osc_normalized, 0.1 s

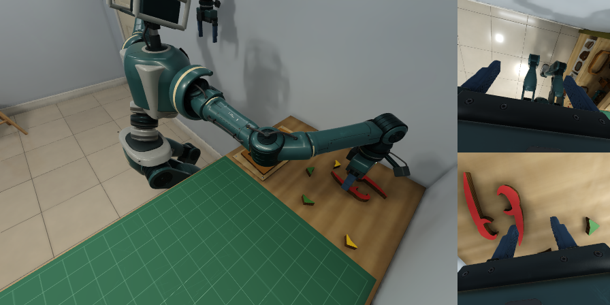R 275 -726 72, 0 -2 -100, -100 2 0, 57. L 394 184 270, 0 0 -100, 0 -100 0, 110. Base. Camera -300 -761 578, 49 52 -70, 75 -66 4

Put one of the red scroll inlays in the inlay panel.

[0.000, 0.000, 0.000, 0.000, 0.000, 0.000, -0.03, 0.000, 0.000, 0.000, 0.000, 0.000, 0.000, -1.00, 0.052, -0.072, 0.009]
